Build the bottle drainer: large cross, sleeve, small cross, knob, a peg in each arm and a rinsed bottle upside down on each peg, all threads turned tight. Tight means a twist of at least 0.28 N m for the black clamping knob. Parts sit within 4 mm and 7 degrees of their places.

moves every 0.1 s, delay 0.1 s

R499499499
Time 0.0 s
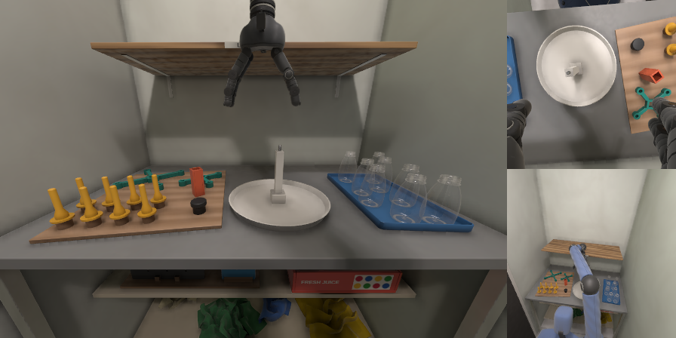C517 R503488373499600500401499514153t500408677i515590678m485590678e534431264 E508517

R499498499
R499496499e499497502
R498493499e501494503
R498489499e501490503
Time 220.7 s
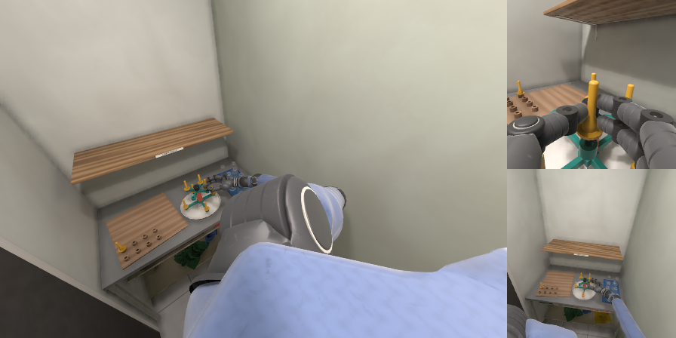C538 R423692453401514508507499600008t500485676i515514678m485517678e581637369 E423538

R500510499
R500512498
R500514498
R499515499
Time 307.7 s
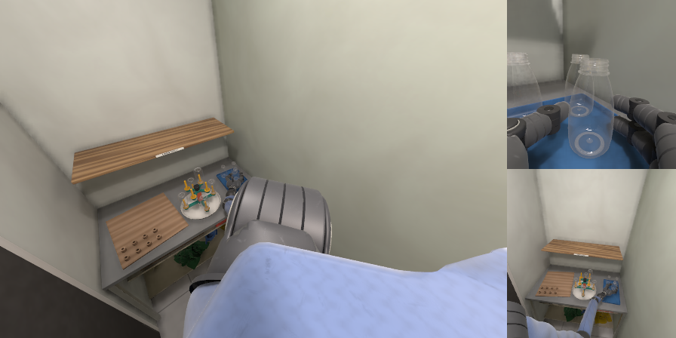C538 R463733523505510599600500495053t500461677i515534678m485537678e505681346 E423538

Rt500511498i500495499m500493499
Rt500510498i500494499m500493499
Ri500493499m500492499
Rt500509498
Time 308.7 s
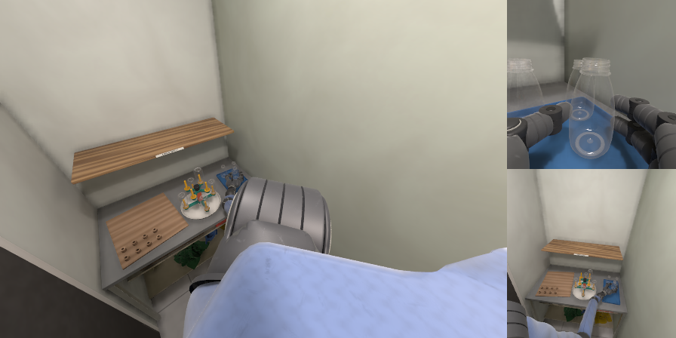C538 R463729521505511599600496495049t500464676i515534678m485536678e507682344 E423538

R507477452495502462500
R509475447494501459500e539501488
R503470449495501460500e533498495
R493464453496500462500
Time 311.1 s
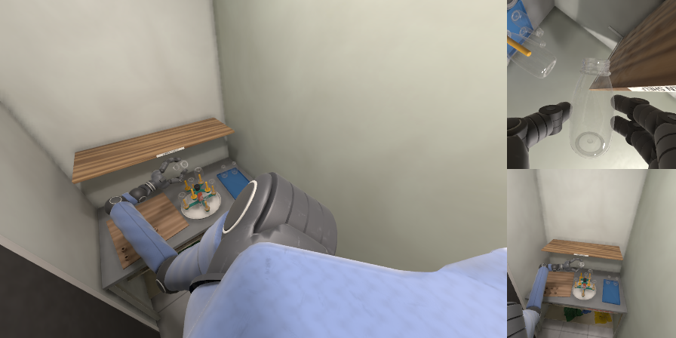C538 R390654450556495583451417528049t500464676i515534678m485536678e425666309 E423538

R479509496489508488500e449452501
R480509497489508489500e451447506
R484510497489506489500e460452510
R492512498490505490500e472461515
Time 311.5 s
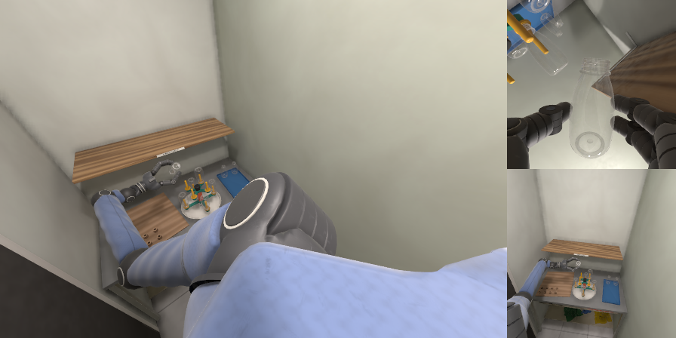C538 R380659448565496576441433546049t500464676i515534678m485536678e404646308 E423538

R498512500491505490500e480464520
R499512500490504490500e479464525
R499513500490504490500e481460531
R499514499490504489500e483457540
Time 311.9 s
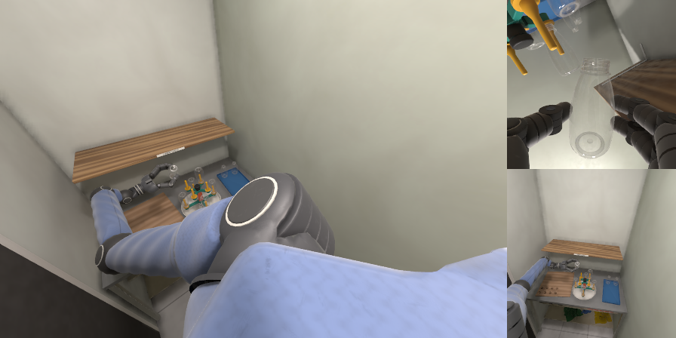C538 R377665448569495572435452559049t500464676i515534678m485536678e394632313 E423538

R503518500489504487500e491463541
R508521502487504485500e498475535
R512522502487504485500e503488527
R508515499488504486500e503493518
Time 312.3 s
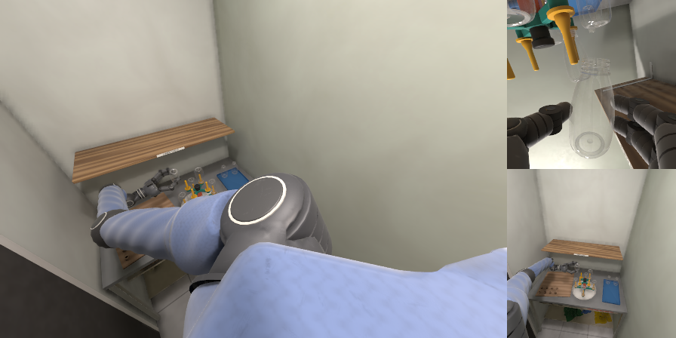C538 R377674449572492569432477569049t500464676i515534678m485536678e390619327 E423538

R502505494490504488500e501491514
R499498492493503493500e501492512
R500497495497501497500
hold
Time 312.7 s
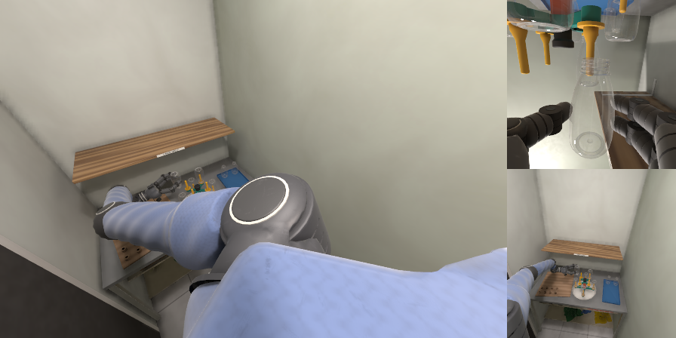C538 R377678447575490566434500575049t500464676i515534678m485536678e390616331 E423538

hold
hold
hold
hold
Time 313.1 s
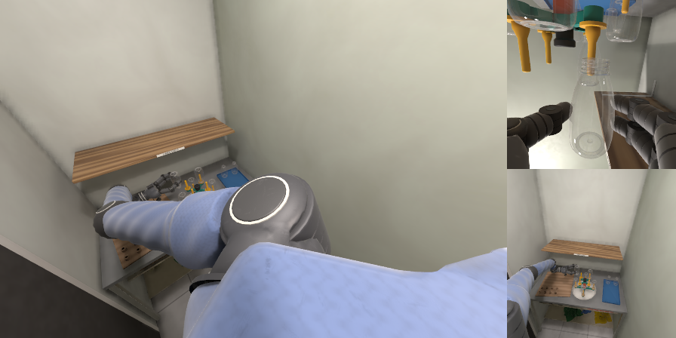C538 R377679447575489566434500575049t500464676i515534678m485536678e390616331 E423538

R504496498
hold
R503497498
hold
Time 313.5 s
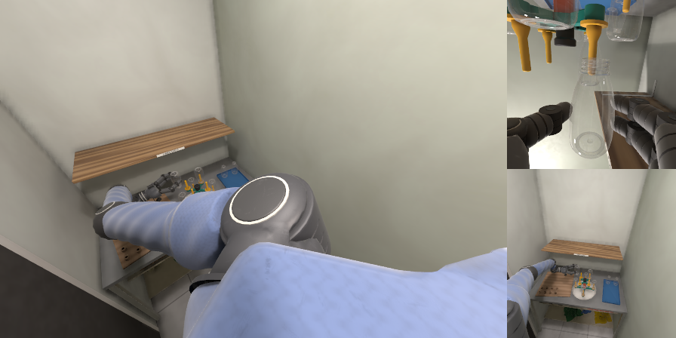C538 R377678447575489566434500575049t500464676i515534678m485536678e390616330 E423538

hold
R504490499e499500497
R506482501500500501500e496502486
R510474503e496507478
R515471507499500501500e499512476
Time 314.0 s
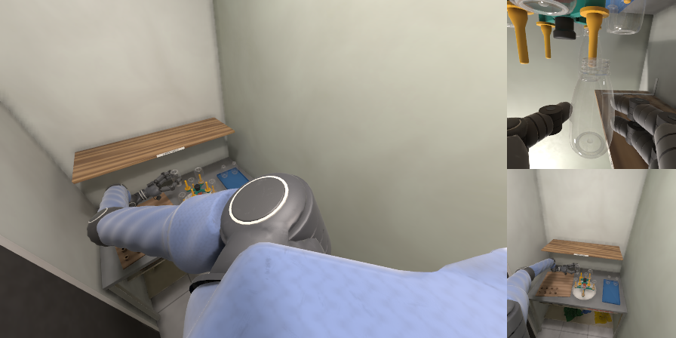C538 R379674448575490566434500575049t500464676i515534678m485536678e389617325 E423538

R521481511e505516484
R524496514
R518516511500499500500
R508529505
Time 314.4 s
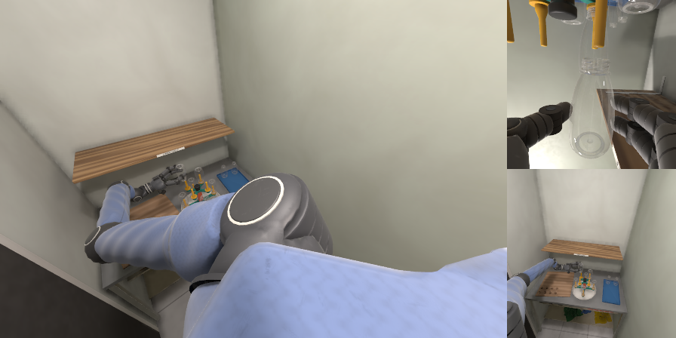C538 R387671455575492566434500575049t500464676i515534678m485536678e391625318 E423538

R503533500
R501529499
R502520498
R503512498
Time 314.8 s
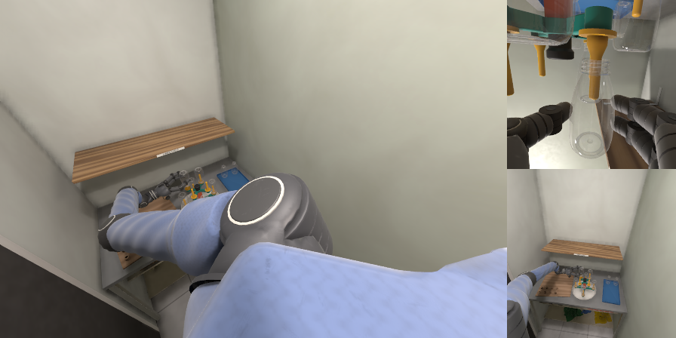C538 R388684455575491566434500575049t500464676i515534678m485536678e393625325 E423538

R502508498
R502505499
R502502499
hold
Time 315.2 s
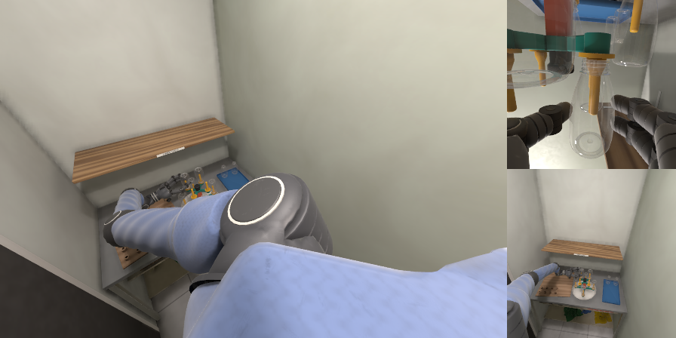C538 R388688455575491566434500575049t500464676i515534678m485536678e394624329 E423538

hold
Rt500506499i500494499m500494499
R502497498t500502500i500498500m500498500
Rt500499500i500501500m500501500
Rt500498500i500502500m500502500
Rt500497500i500503500m500503500
Rt500496500i500504500m500504500
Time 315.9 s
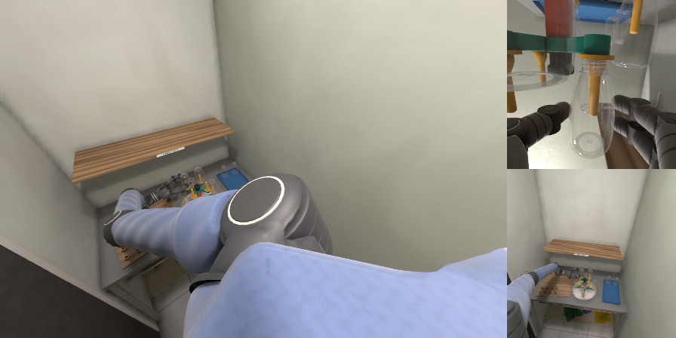C538 R388688455575492566434500575054t500461677i515537678m485539678e394624328 E423538

R501498497t500491500i500510500m500508500
R498498495
R492498490
R487498485502500500500
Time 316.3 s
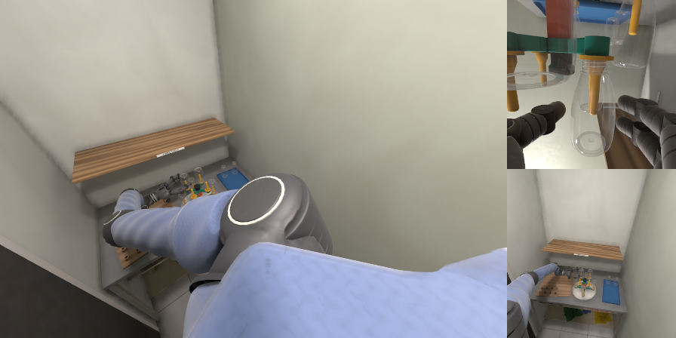C538 R386688454575492566434500575069t500453677i515545678m485545678e394624328 E423538

R485499483509497500500
R483499481517494497500
R475491473518491489500
R469480469517489483500
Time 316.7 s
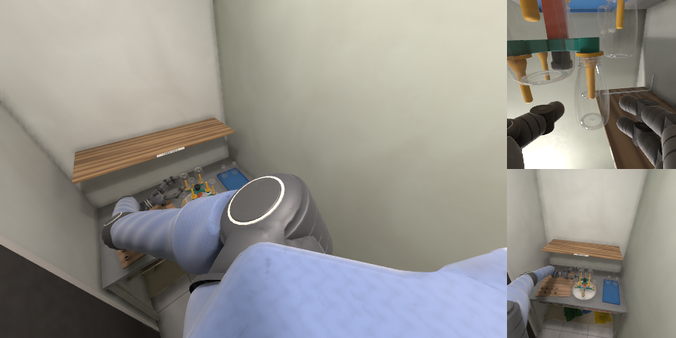C538 R378688446570478568429490570071t500453677i515546678m485546678e394625327 E423538

R478476474516486486500e513526486
R491475483516483491500e515531480
R500477490515482495500e520534481
R504482493511485498500
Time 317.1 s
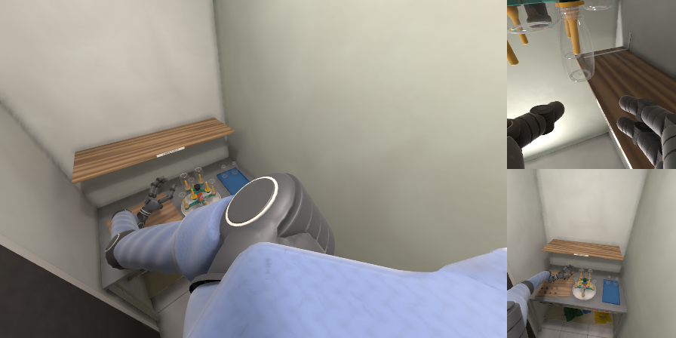C538 R369678438549451573414489550072t500452677i515546678m485546678e398636317 E423538

R508485498508488501500
R510486500507489502500
R510486500506490502500e532535495
R509486498506490502500e536536492
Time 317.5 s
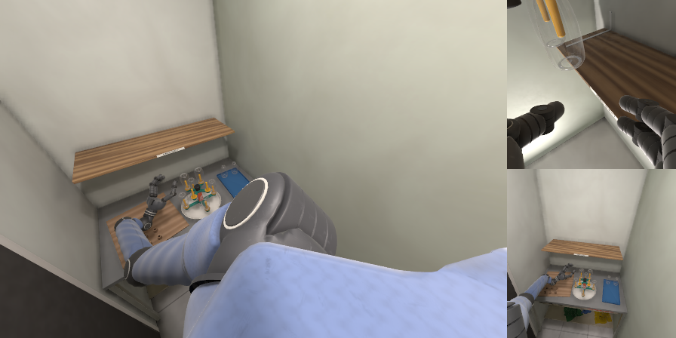C538 R371672438536444574407483532072t500452677i515546678m485546678e409651310 E423538

R511485499506489504500e541537489
R515484501505487506500e546537489
R516483503504486506500e548534491
R517483504504486506500
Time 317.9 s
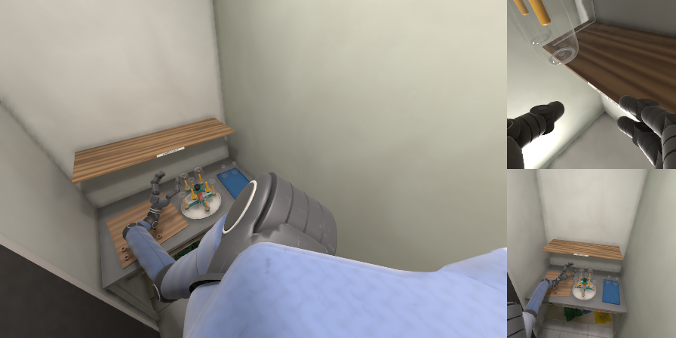C538 R376667439527441576405474514072t500452677i515546678m485546678e428669304 E423538

R520482506505484508500
R527479511505479513500
R534476516504475517500
R539476520503474519500
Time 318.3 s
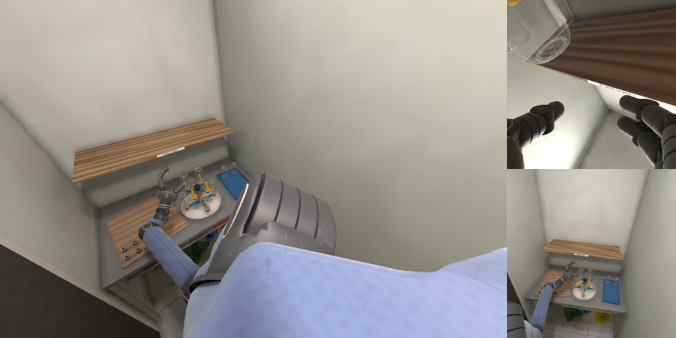C538 R386659444517440578411457486072t500452677i515546678m485546678e451682302 E423538

R542477523502474521500
R541480525501475522500
R540484526499476523500
R539488528498476524500
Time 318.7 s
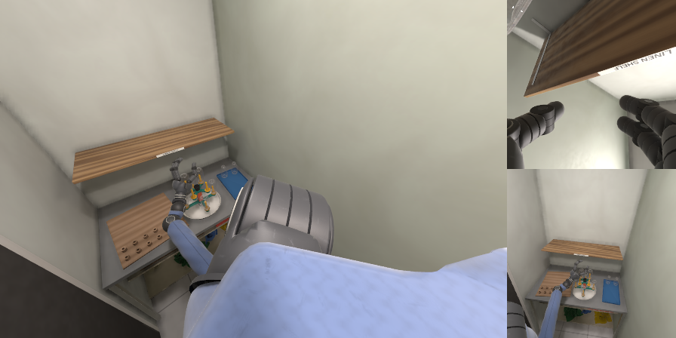C538 R402650455506442581441432456072t500452677i515546678m485546678e473690303 E423538

R540491530498477525500
R540495531497478526500
R537500531496478525500
R534505532495479525500
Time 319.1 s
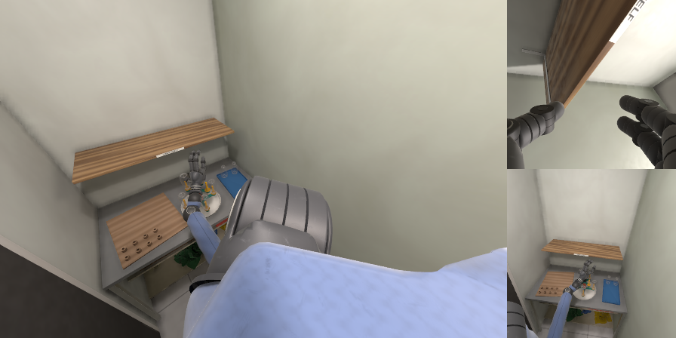C538 R419648469499446584490416447072t500452677i515546678m485546678e484692304 E423538

R534509533494479526500
R531514533492480526500
R529520533491481525500
R526527533490481526500
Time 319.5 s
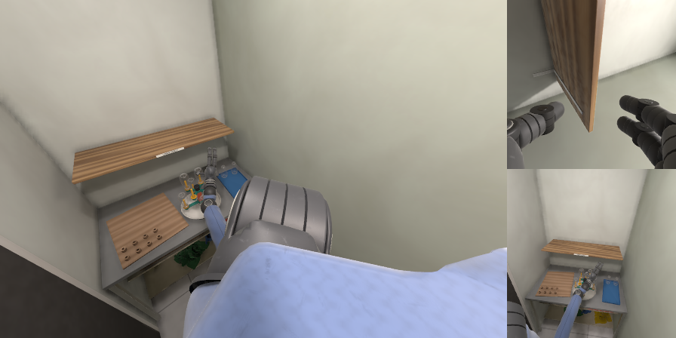C538 R432654484492453588539417460072t500452677i515546678m485546678e489693307 E423538

R523533532489482526500
R520538531488483526500
R517544530486484525500
R513549526484487523500
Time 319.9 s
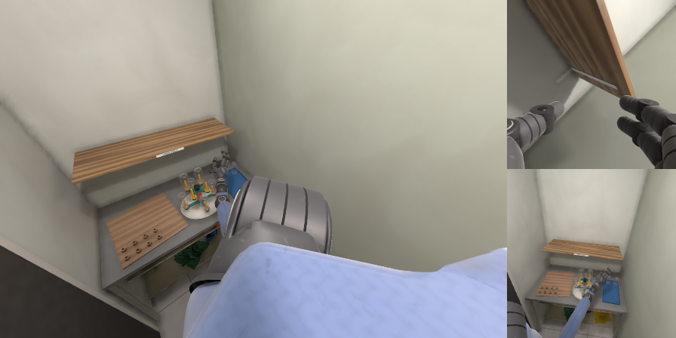C538 R442673500484466592580441492072t500452677i515546678m485546678e490691314 E423538

R509552522484489521500
R505553519483491519500
R502554517483493517500
R500555514483496515500
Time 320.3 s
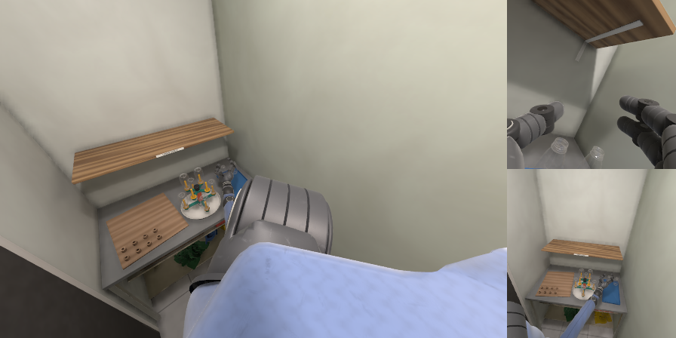C538 R445695509479480596593465513072t500452677i515546678m485546678e488690318 E423538

R498555512483499512500
R495553509483500511500
R494548506483500510500
R497536501486499508500
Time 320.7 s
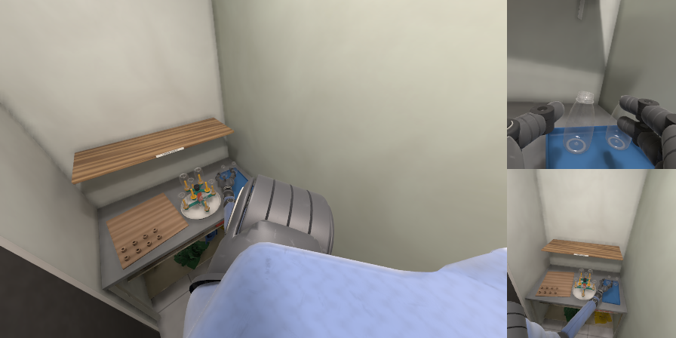C538 R443721514479500598597489521072t500452677i515546678m485546678e482687324 E423538

R499522496490498507500
R501509496494499504500
hold
hold
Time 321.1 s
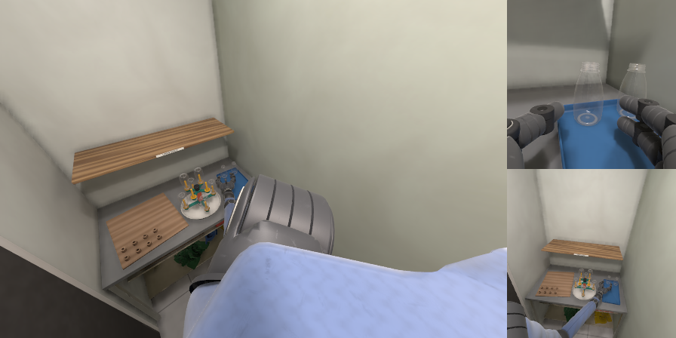C538 R443730513477510597597500523072t500452677i515546678m485546678e479686326 E423538

R500498499
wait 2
R500497499
R499498500
hold
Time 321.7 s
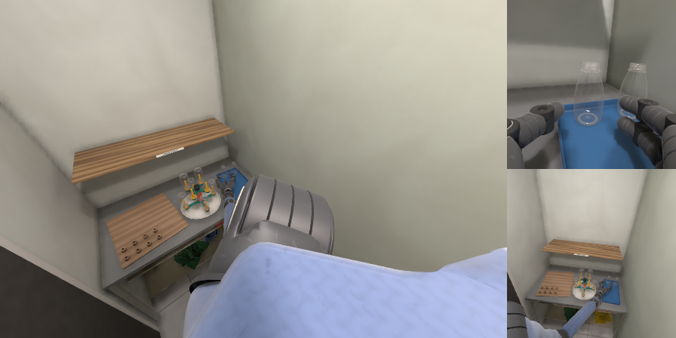C538 R442730513477511597597500523072t500452677i515546678m485546678e479686326 E423538

hold
R501498500
R498499508
R495501519
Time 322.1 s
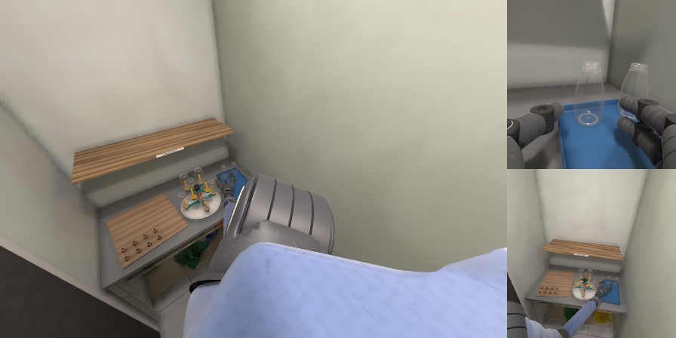C538 R442731514477511597597500523072t500452677i515546678m485546678e479686326 E423538

R494503528
R493504532
R493502527
R496500518
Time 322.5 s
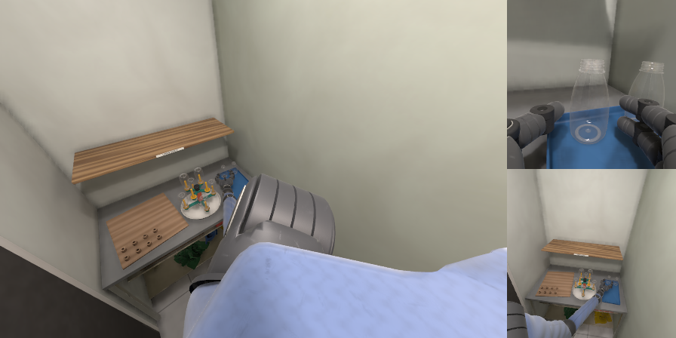C538 R439733527477510597597500523072t500452677i515546678m485546678e477680341 E423538

R499498507
R501496501
hold
hold
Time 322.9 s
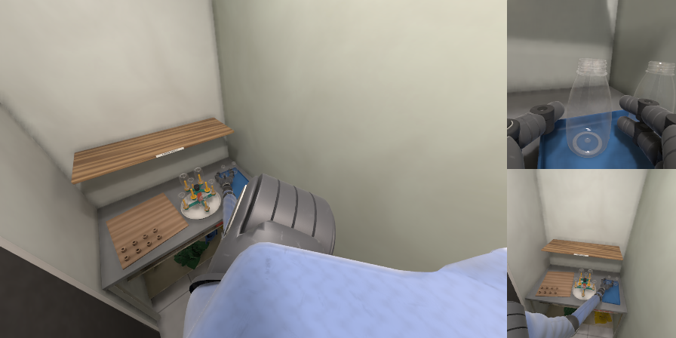C538 R438733531477510597597500523072t500452677i515546678m485546678e477677347 E423538

hold
hold
R500498500t500505500i500495500m500495500
hold
Rt500505500i500495500m500495500
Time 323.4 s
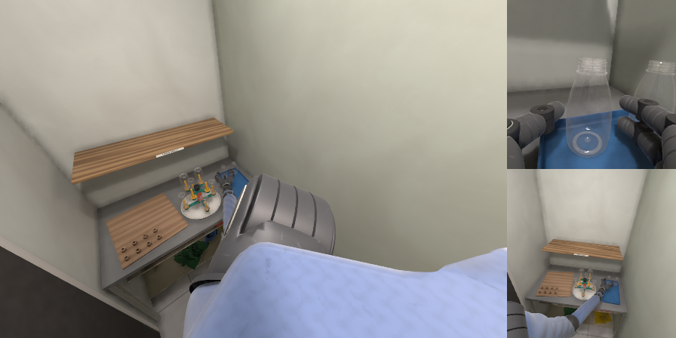C538 R438733531477511597597500523070t500453677i515545678m485546678e477676348 E423538

Rt500505500i500495500m500495500
Rt500505500i500495500m500494500
Rt500505500i500494500m500494500
Rt500505500i500494500m500494500
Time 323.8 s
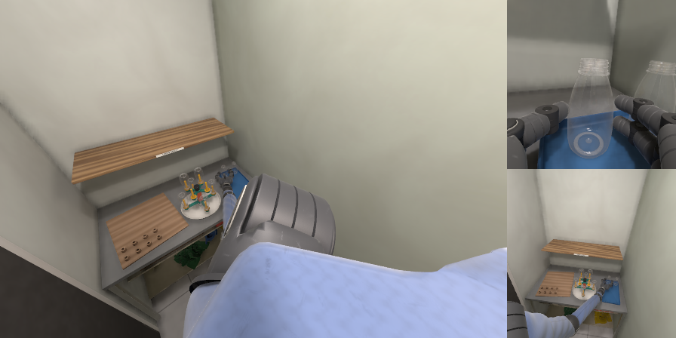C538 R438733531477511597597500523057t500460677i515539678m485539679e477676348 E423538

Rt500501500i500494500m500499500
Rt500502499i500499499m500498499
Rt500505499i500497499m500496499
Rt500509498i500495499m500493499
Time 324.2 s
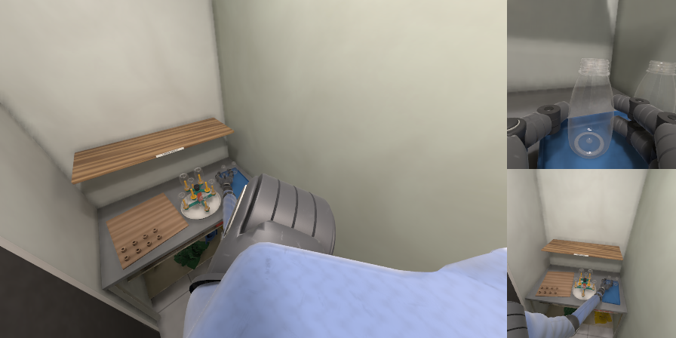C538 R438733531477511597597500523052t500461677i515535678m485537678e477676348 E423538

Rt500511498i500493499m500492499
hold
Rm500492498
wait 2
R501489497501499499500
R501478493502498496500
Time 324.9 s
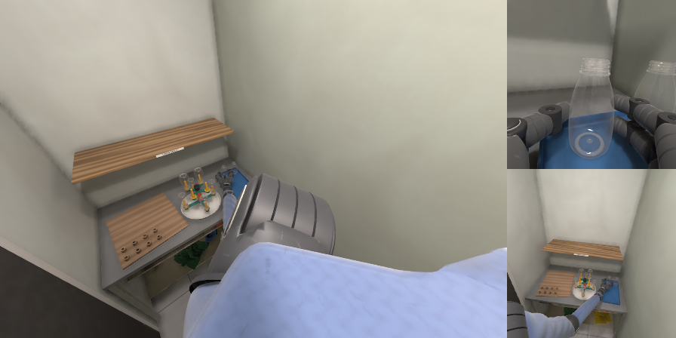C538 R438733531477511597597500523049t500463677i515534678m485536678e477676348 E423538

R505470482507495485500
R509464472512491473500
R513464465515490468500e550520472
R514464463517489468500e556516474
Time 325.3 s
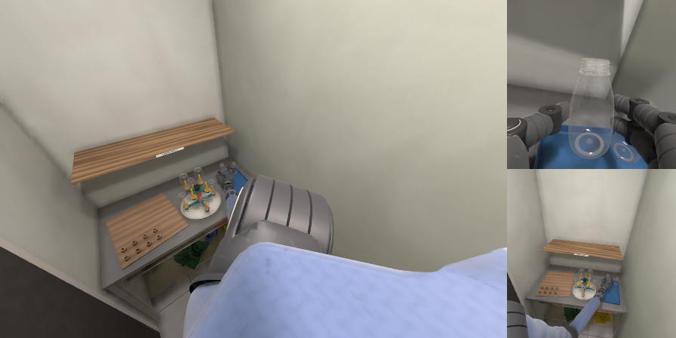C538 R440720522471507595590469530049t500463677i515534678m485536678e487683337 E423538

R512468459517490468500
R510467454518491468500
R507469448518492469500
R506470446518493471500
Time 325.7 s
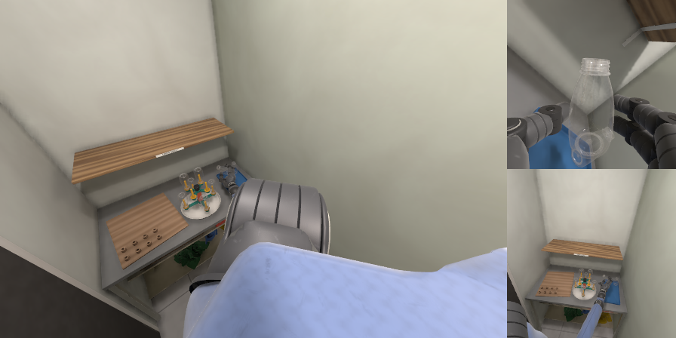C538 R444705504459502591558423528049t500463677i515534678m485535678e512690323 E423538

R504473446518494474500
R502475445518495475500
R499478443518497475500
R496481443518498476500
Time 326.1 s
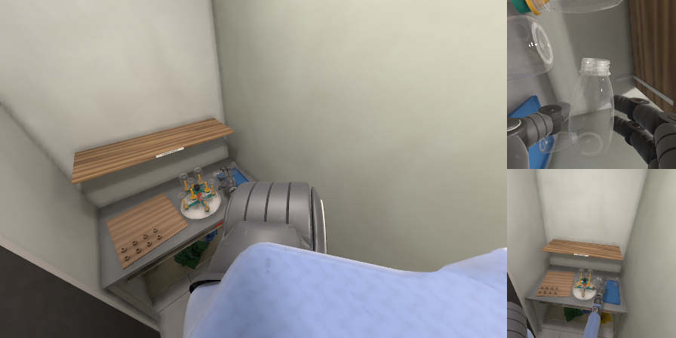C538 R445694480453498588520402509049t500463677i515534678m485535678e536690309 E423538

R493483442518498476500
R491485443518498477500
R487487442520499476500
R483489444521500474500
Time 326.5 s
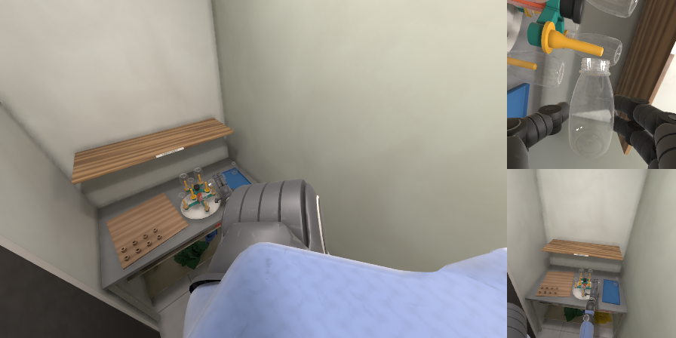C538 R441687455449494586482403483049t500463677i515534678m485535678e551688296 E423538

R477491446522501471500
R472493449524501469500
R467493457525501467500
R462493467526502465500
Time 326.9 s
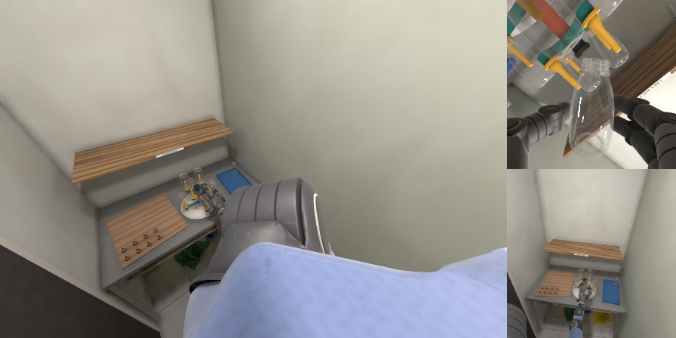C538 R430684433446490583442432455049t500463677i515534678m485535678e558686288 E423538

R458493483524502466500
R456494498522502468500
R467494500517502475500
R482494494512501483500
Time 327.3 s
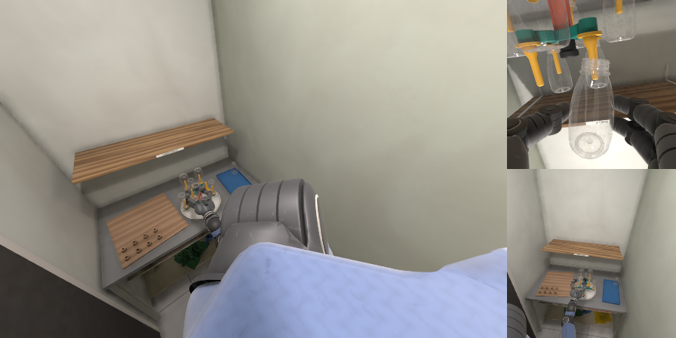C538 R412681427443489582420486442049t500463677i515534678m485535678e554687297 E423538

R495495491506500491500
hold
R501497498
hold
